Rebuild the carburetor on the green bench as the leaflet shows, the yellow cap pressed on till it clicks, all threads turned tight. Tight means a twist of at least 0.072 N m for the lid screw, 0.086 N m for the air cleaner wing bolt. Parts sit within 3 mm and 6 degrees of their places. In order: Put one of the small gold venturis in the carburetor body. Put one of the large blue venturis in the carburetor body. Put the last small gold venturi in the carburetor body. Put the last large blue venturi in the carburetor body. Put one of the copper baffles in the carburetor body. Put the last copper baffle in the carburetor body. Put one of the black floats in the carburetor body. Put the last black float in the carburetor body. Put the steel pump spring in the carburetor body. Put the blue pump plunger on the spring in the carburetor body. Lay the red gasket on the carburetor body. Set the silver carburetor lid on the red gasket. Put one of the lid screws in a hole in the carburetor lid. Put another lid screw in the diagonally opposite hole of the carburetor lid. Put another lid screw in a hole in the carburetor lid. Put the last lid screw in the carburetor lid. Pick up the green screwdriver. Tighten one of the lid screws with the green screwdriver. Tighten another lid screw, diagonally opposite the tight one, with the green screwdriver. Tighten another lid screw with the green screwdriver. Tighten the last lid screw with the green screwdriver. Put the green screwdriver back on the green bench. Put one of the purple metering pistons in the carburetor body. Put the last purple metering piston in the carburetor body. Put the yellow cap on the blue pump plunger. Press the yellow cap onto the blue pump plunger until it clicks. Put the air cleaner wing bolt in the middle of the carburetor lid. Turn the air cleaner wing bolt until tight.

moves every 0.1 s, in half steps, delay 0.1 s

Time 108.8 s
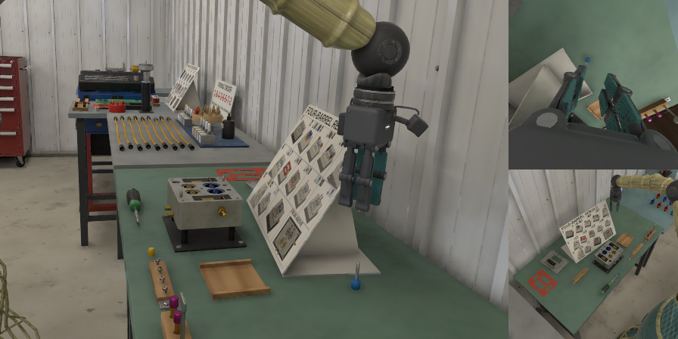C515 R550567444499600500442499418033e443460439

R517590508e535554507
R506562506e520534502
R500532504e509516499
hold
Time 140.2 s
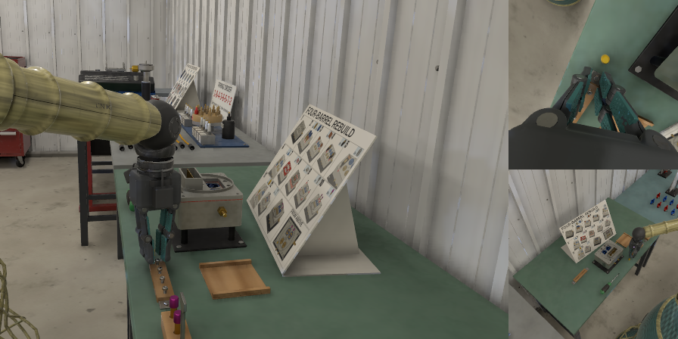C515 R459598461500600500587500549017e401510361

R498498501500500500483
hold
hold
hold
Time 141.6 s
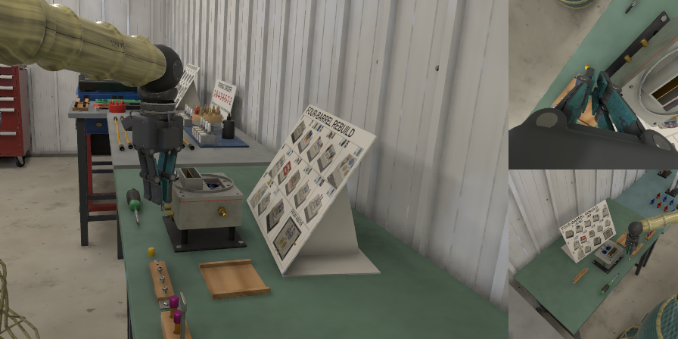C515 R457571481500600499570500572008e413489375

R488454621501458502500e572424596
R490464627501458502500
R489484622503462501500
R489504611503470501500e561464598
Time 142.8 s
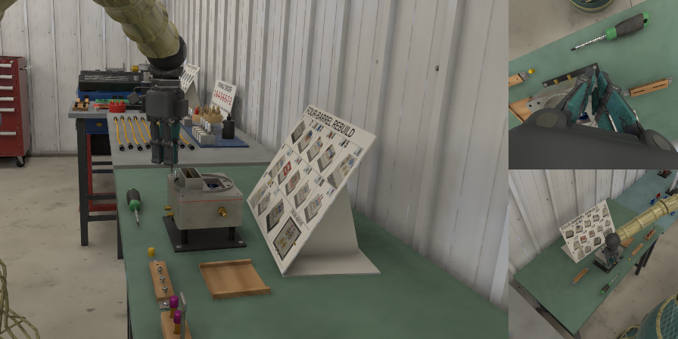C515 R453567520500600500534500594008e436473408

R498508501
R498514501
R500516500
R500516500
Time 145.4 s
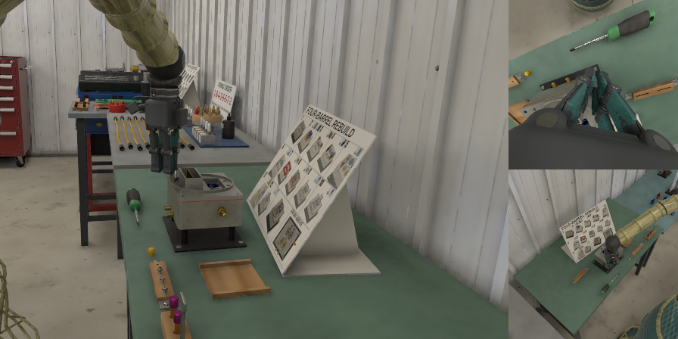C515 R453572520500600500534500594008e437475408

R502508503
R499508503
hold
hold
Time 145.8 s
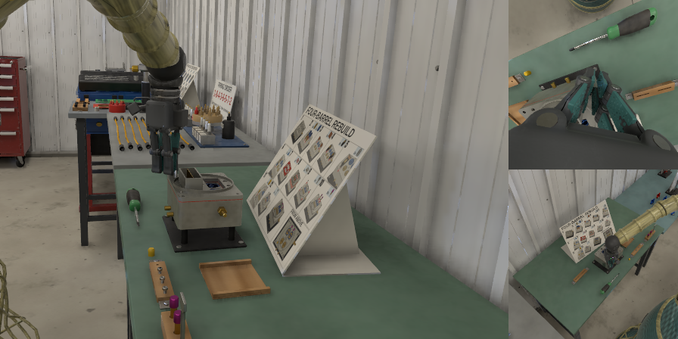C515 R453573520500600500534500594008e438475409

R501502506500542500500
R506504513500586500500e503482520
R508504514500604500500e502480522
R512504511502606499500e501478521
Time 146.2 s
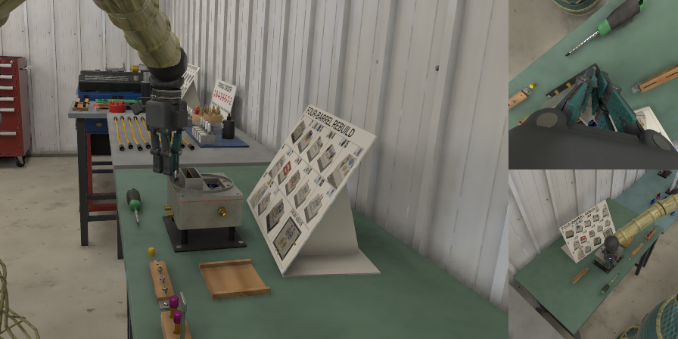C515 R454573522500600499568500573008e438471412

R514504508502608499500e498476520
R515504505502610499500e496474519
R515504502499610498500e494474518
R515504498499610498500e494474518
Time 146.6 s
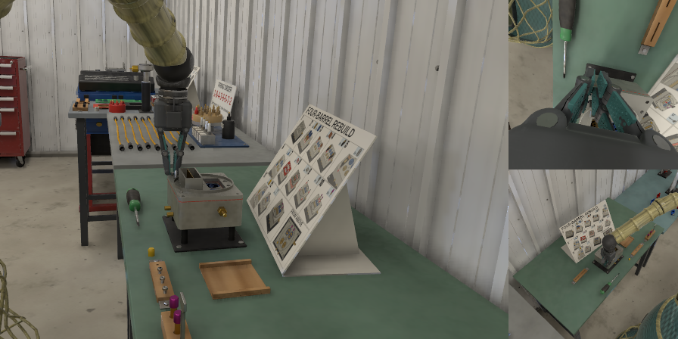C515 R458573523500600500600500501008e437465416

R514504496499598498500e493476511
R508504497502560499500e494484509
Re496492505
hold
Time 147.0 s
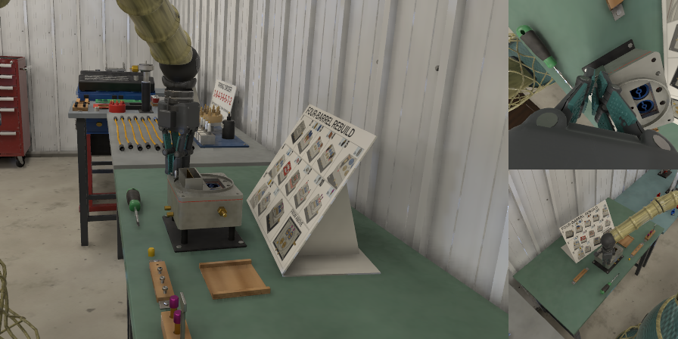C515 R460573522500600500585500447008e436462418

R498504501500500500500
R498504501500500500510
R498504501500500500507
hold
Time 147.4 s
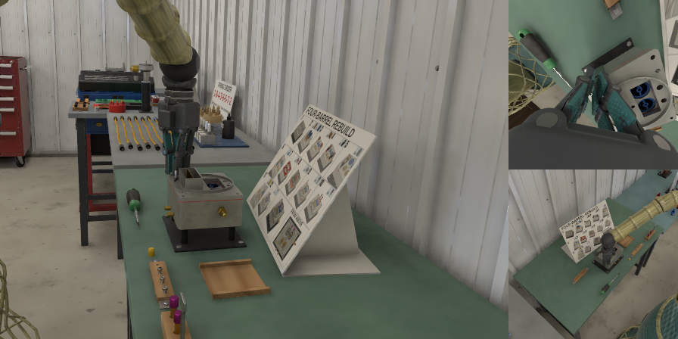C515 R460573522500600500585500447016e436462419

hold
hold
hold
R500474500
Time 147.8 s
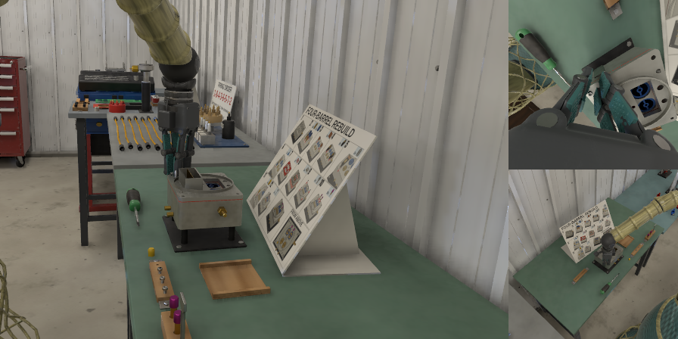C515 R460574522500600500585500447015e436462418

R500446500e482486486
R498430501e478482483
R498432501e477480486
R501458502
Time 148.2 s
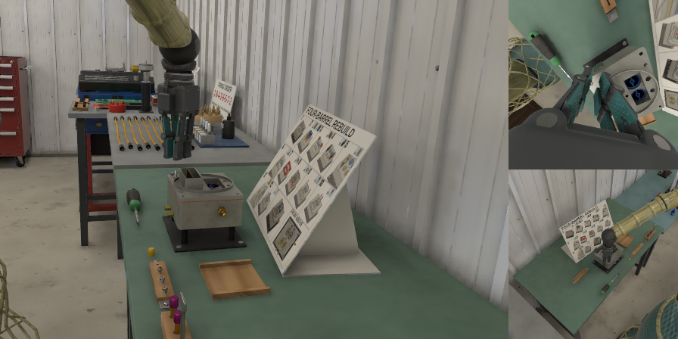C515 R460561522500600500585500447015e431458415

R501486502
hold
hold
B500500499
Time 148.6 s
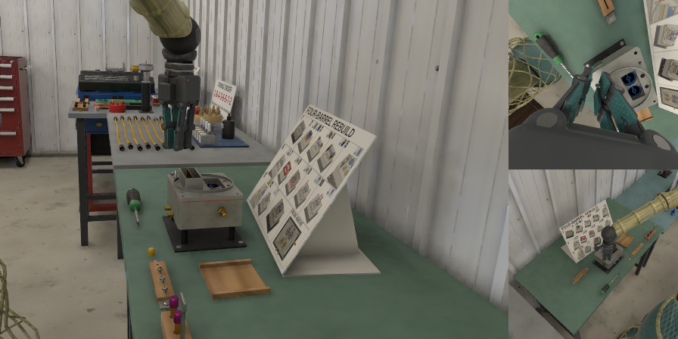C515 R460559522500600500585500447015e430457415

B500500492
B500500479
R499500498 B500500465
R498498497 B500500452
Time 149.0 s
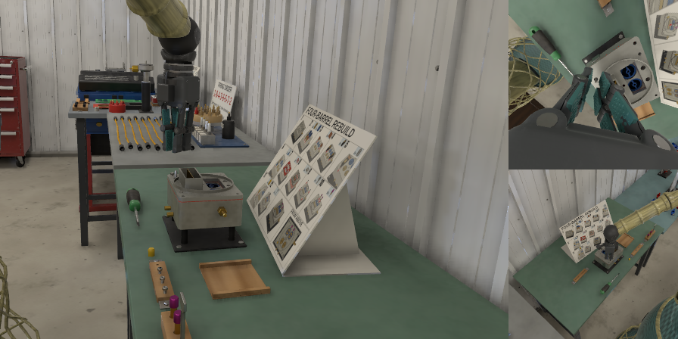C515 R460559513500600500582500442015e424457408

R498498497 B500500441
B500500433
R499500498 B500500429
B500500428
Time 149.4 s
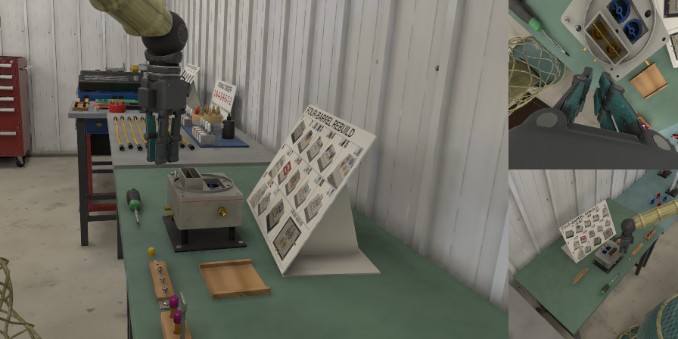C515 R455559483500600500569500427015e399457386

B500500429
B500500433
B500500442
B500500453
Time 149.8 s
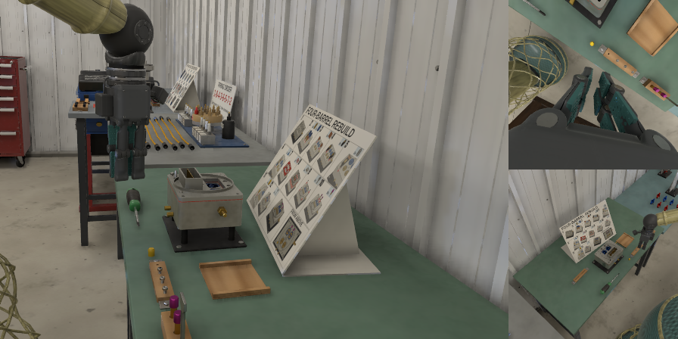C515 R444559453500600500553500415015e371457370

R502500503 B500500465
B500500479
R502500503
R503500505
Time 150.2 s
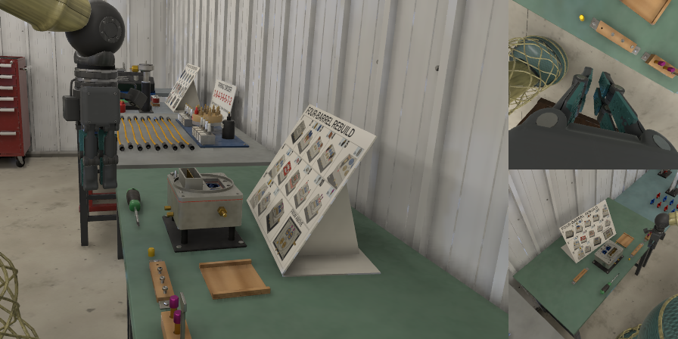C515 R439559444500600500547500412015e360457366

hold
hold
hold
R521522508500490500518
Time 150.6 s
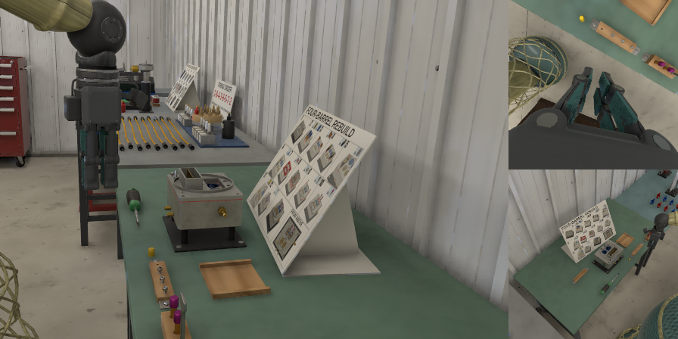C515 R440559444500600500547500412015e360457366

R547546518500478500500
R570572525500460500500e584538525
R584588528500444500500e598556528
R584598528500436500500e599566530
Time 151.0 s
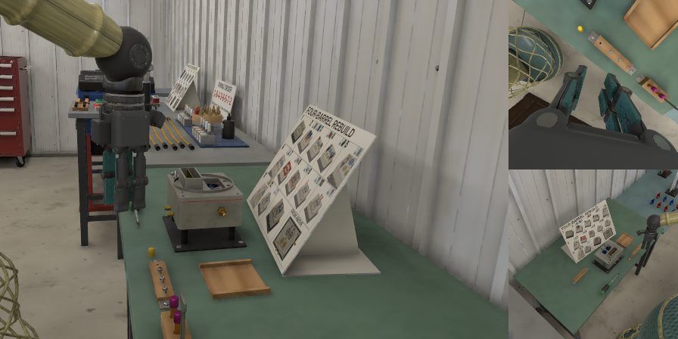C515 R454573449499600500570500428033e378465372

R575598526502438499500e589568529
R552582519501456497500e562554520
R529560513501476497500
R510530505501490497500
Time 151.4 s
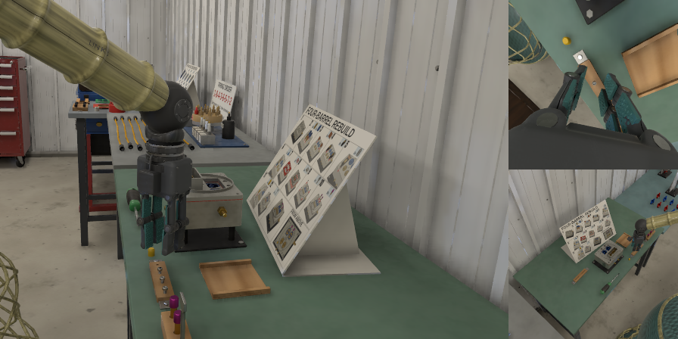C515 R465591453499600500589501455033e392476377

R504508502
hold
hold
R501510497500500500484
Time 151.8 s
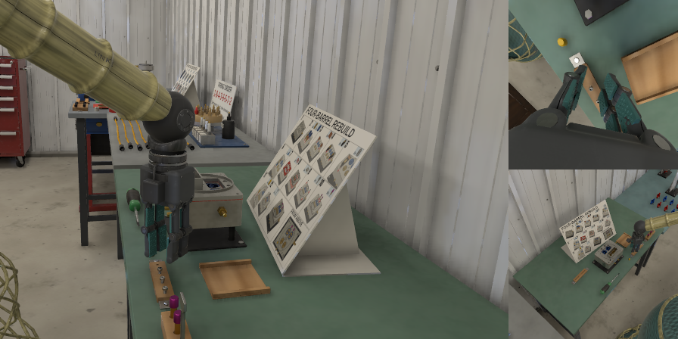C515 R466592453500600500590500456033e393477377

R500522496
R501524497
R501518497
R499510498
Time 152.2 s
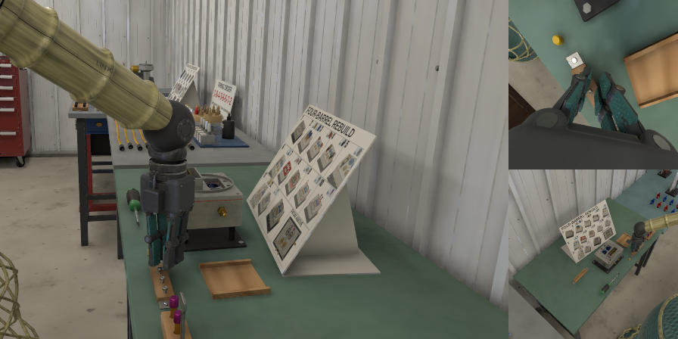C515 R466597452500600500590500456017e394479378

hold
hold
R501500502500500500483
hold
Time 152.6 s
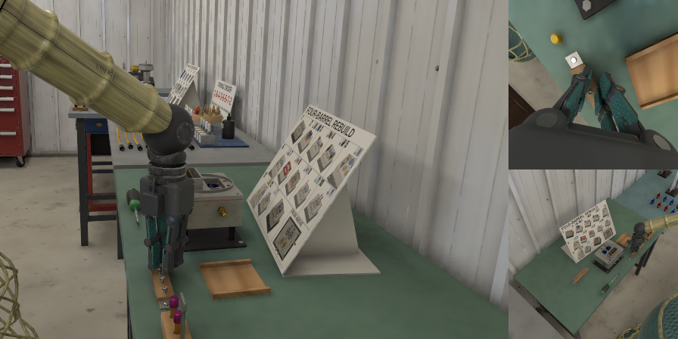C515 R466597452500600500590500456015e394479378

R499498503
hold
hold
hold
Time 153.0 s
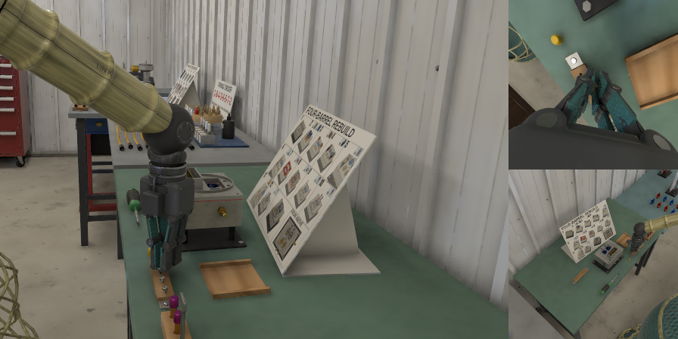C515 R466597452500600500590500456008e394479378

R501478502e492496495
R503452505e486484497
R515432524500498500500e496472512
R530422545500496500500e513468532
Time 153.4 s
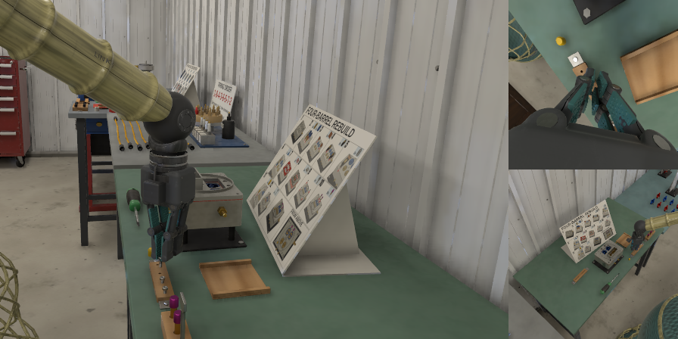C515 R467588454500600500590500457008e393476378

R545426564498494501500e529470550
R556432574e540476560
R559442579500496500500e546484566
R561448582502494499500e548488569
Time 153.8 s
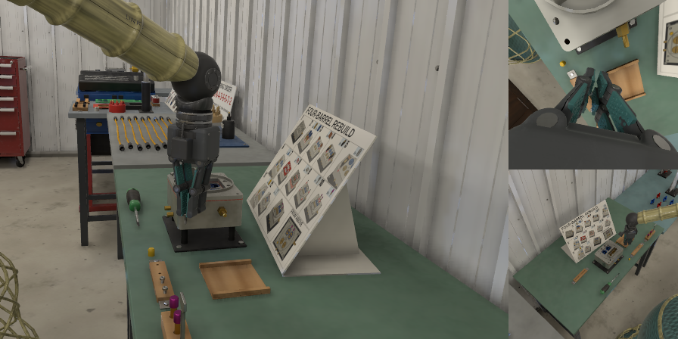C515 R478573469500600500592500460008e401470391

R561454587502494499500e549492575
R562458591499494498500e550498580
R558472586499494498500
R554486575
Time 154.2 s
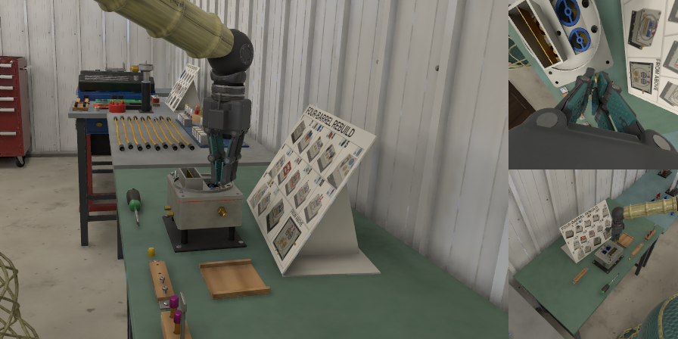C515 R492564488500600499593500464008e412470408

R538506549502498499500
R518522524
R504518507
hold
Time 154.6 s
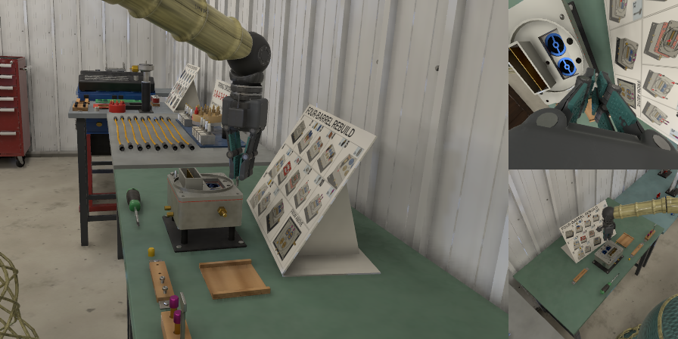C515 R497567495500600500594500465008e416472415

hold
R501500497
R504502495
R502508496e504510495
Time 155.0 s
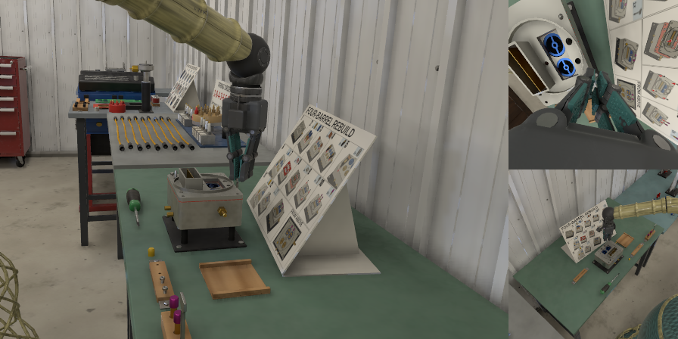C515 R497567495500600500594500465008e416472415

R501514497
R499518498
R500516500
R500508500
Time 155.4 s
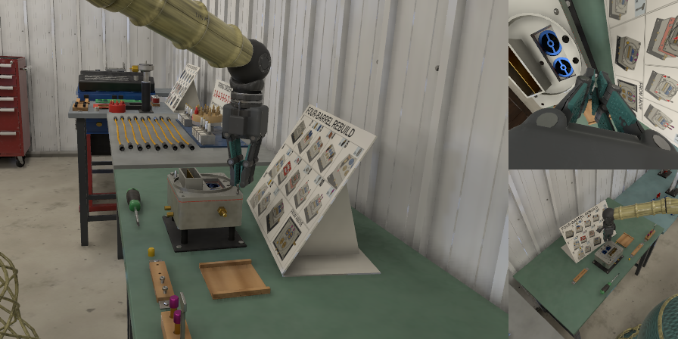C515 R498570494500600500594500465008e417474415

R500502500
hold
hold
R499508503
R499516503
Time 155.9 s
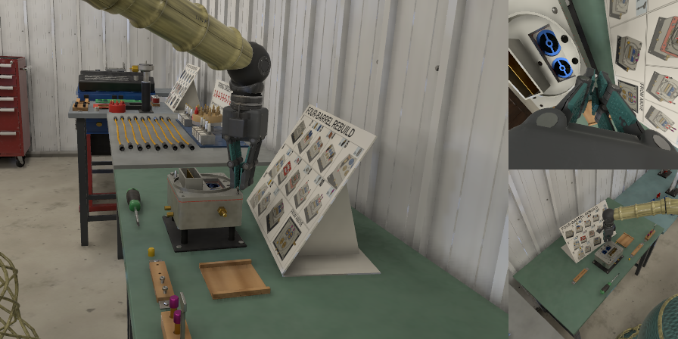C515 R498571495500600500594500465008e418474415

R500514500
hold
hold
R501506502
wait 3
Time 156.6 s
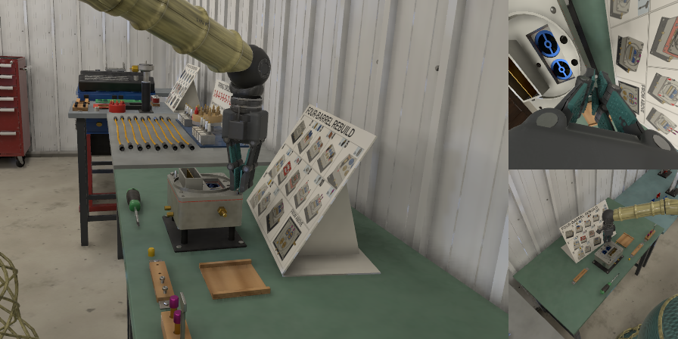C515 R498572495500600500594500465008e418474416

R498506501
hold
R497506499
R499506498
hold
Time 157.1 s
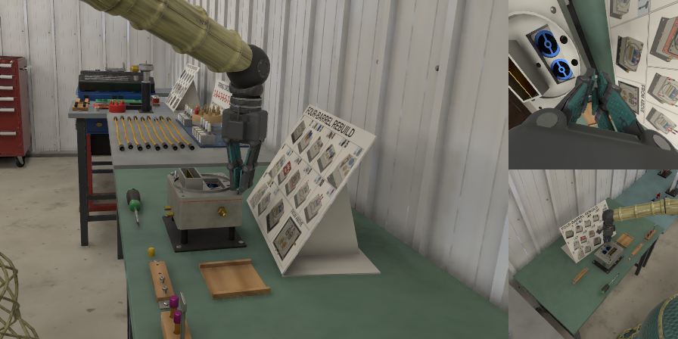C515 R497572495500600500594500465008e418474415

R501506497
R502506499
R503506498
hold
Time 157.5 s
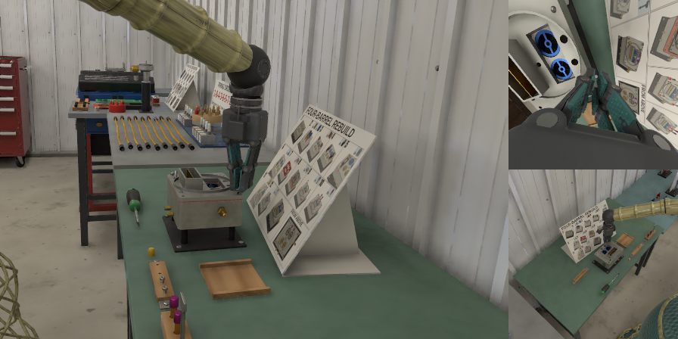C515 R498572494500600500594500465008e418475415

R501504502
R502500503
R499500503
hold
hold
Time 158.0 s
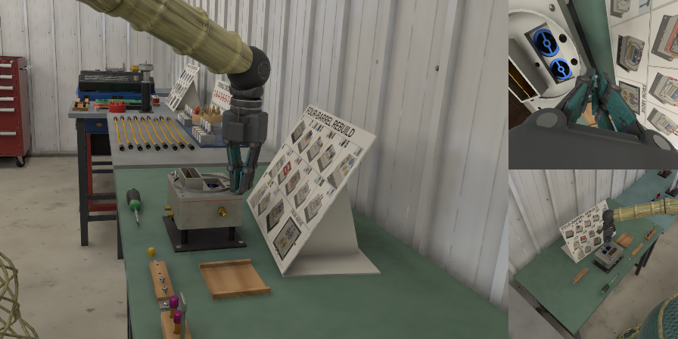C515 R497573494500600500594500465007e418474415

R506502499500548500500e500494507
R513502494500594500500
R513504490499612498500e494470525
R510504486499614498500e493466526
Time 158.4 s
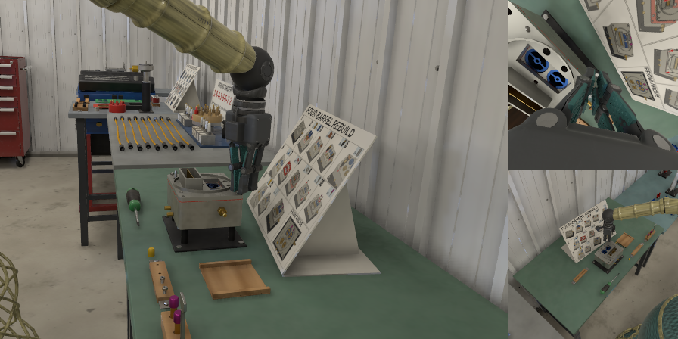C515 R500573493500600500561500421007e417471418

R507504484499614498500e491462527
R504504483497614499500e490460530
R499504484497612499500e488458533
R495504484497612499500e485456536
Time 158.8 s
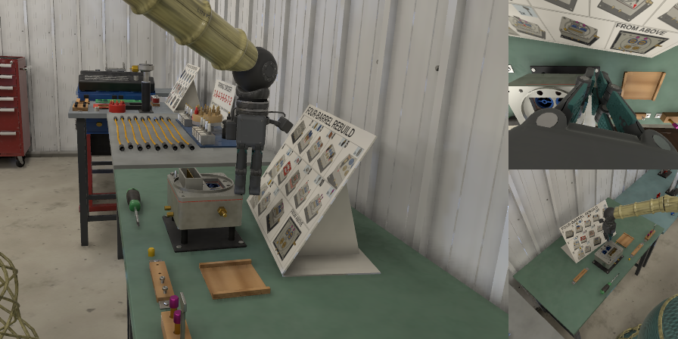C515 R500573489500600501481500402007e415462424

R490504485497616499500e483452541
R487504487497618499500e482450547
R485504491497618499500e483450556
R483504492498618501500e481450564
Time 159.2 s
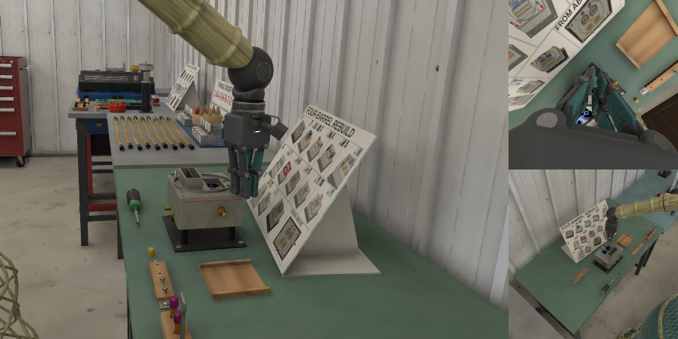C515 R498573486501600501412501452007e411452433

R482504497498620501500e482452573
R481504500498618501500e482456577
R485504502498588501500e487468562
R494504501498540501500e495488534
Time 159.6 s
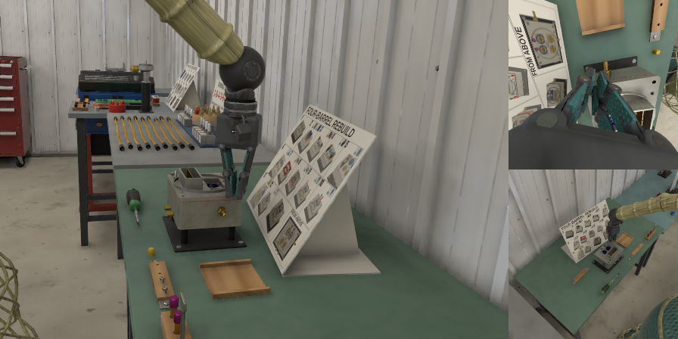C515 R494573486501600501405500530007e407443447

R498504501498510501500
hold
R501504497498498501510
R501504497498498501507
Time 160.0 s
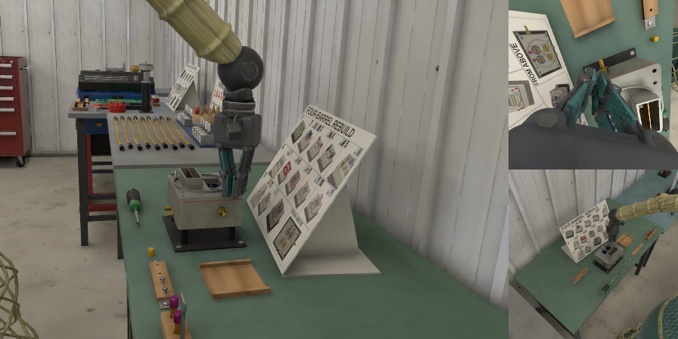C515 R494573486500600500406500534009e406442448

hold
hold
hold
hold
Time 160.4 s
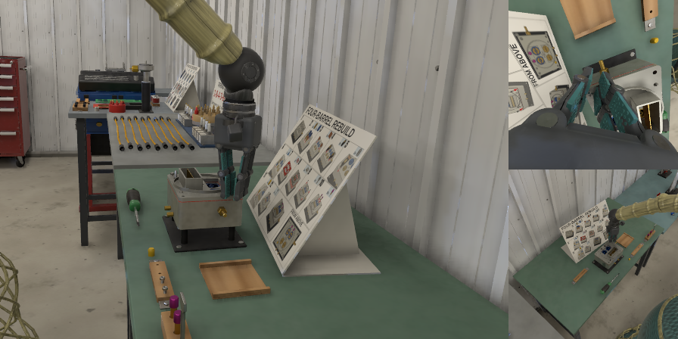C515 R494573485500600500406500534015e407442448

R496482493500496500500
R489468483500486500500
R478478462500460500500e480490437
R468500442500434500518e484506406
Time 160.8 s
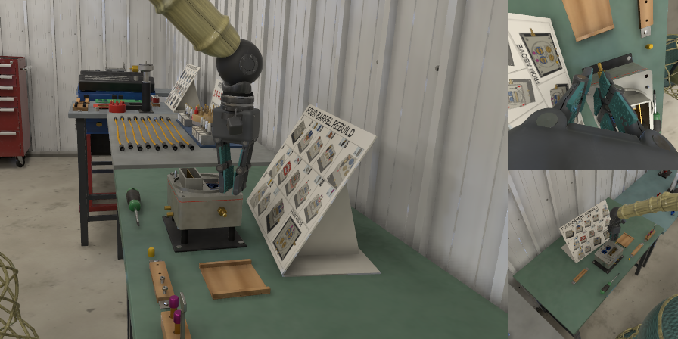C515 R492569481500600499402500520015e403440442

R467516431501418502500e484516395
R468520433501412502500e485524396
R467522440501412502500e484530399
R467526440501410502500e483536402
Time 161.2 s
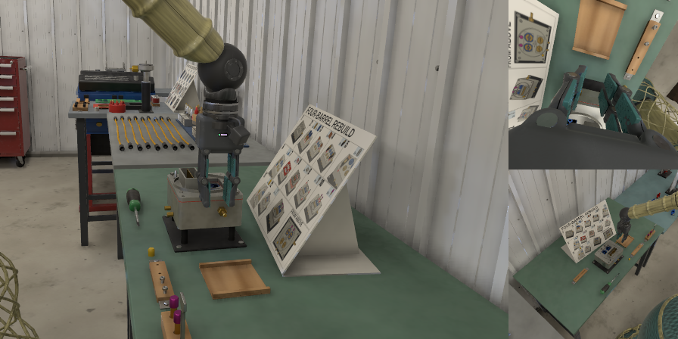C515 R485573467500600500409500457033e400445420

R469530439500410500500e481540406
R471530438500410500500e478540408
R468530442501410502500e478544412
R469532444501412502500e477546418
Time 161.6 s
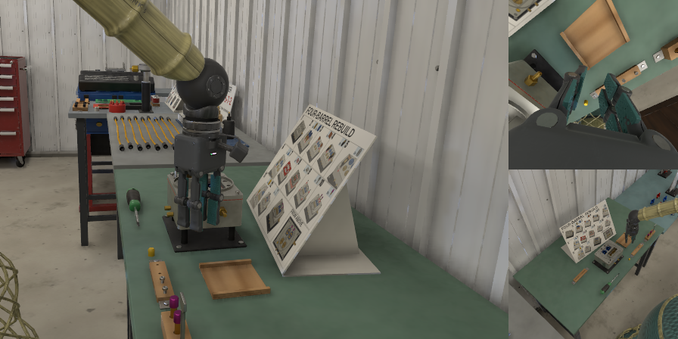C515 R478580454500600500457500410033e395454399

R469538444500412500500e478550424
R474542448500418500500e481548432
R480544461500442500500e489540453
R486540473498470501500e496528474
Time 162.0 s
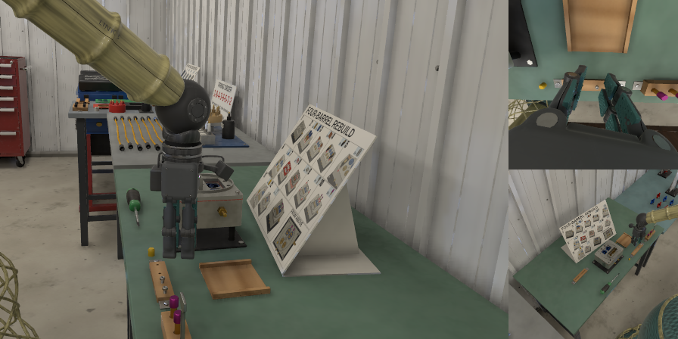C515 R472589442500600501512501401033e391464385

R492524486498488501500
hold
R498498501
hold
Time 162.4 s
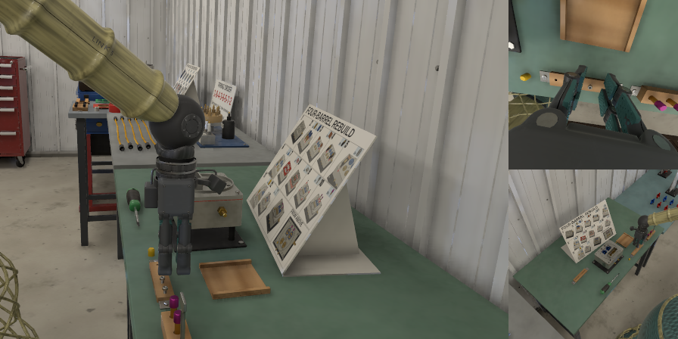C515 R471592441500600500518500402033e391466383

hold
R501500502
hold
R502500503
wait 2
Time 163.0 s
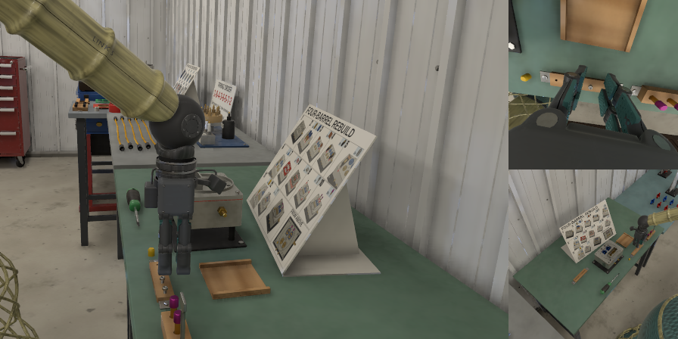C515 R471592441500600500518500402033e392466384

R500498500
hold
R500506500500500500484
R500518500
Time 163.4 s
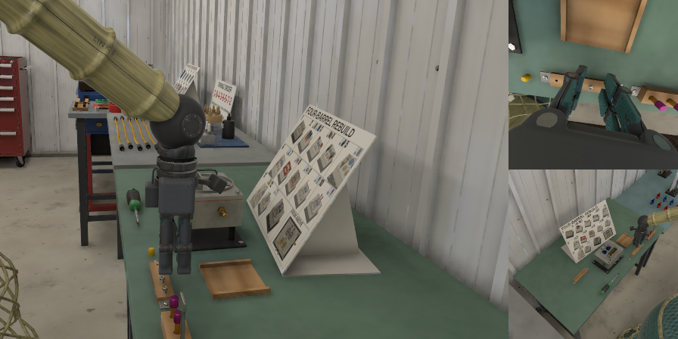C515 R471592441500600500518500402031e392466384

R500526500
R498524501
R498516501
hold
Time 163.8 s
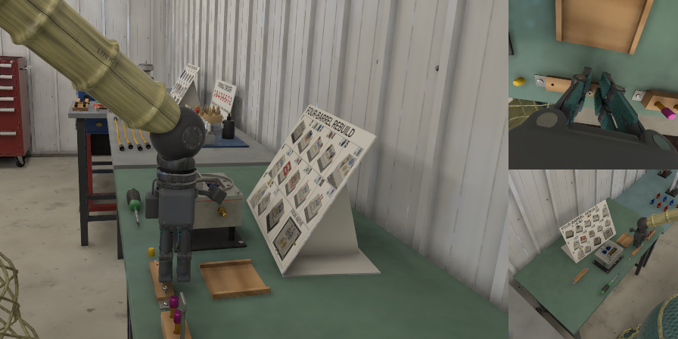C515 R471597441500600500518500402017e394468384

hold
R500500500500500500483
hold
hold
